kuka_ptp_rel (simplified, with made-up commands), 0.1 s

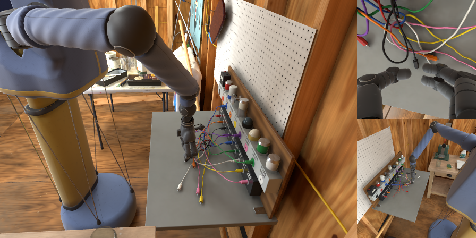R joints 100 21 -135 105 -46 -2 -131, 697 -98 58, 2 3 -100, 51 -86 -2, 21, tips 0 -22 159, 15 21 160, -15 21 161. Torso joints 855. Base. Camera 875 -968 837, -21 81 -54, 97 26 1

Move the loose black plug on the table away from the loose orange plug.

PTP_REL {A1 -0.53, A2 2.30, A3 -0.80, A4 2.00, A5 4.56, A6 -4.68, A7 -6.00}
GRIP(21.2)
